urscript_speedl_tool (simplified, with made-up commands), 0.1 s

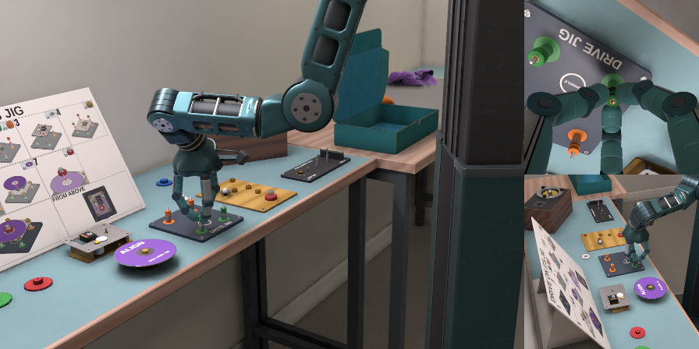R -142 497 1213, 0 100 0, -57 0 -82, 8, tips 0 -11 152, 11 7 152, -11 7 152. Base. Camera 543, -1 32 95, 100 3 0

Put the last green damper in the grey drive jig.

speedl(in_tool([0.000, 0.000, 0.018, 0.00, 0.00, 0.00]), a=5)
rq_move(255)
set_thumb([0.000, 0.000, 0.000])
set_index([0.000, 0.000, 0.000])
set_middle([0.000, 0.000, 0.000])
set_base([0.000, 0.000, 0.00])
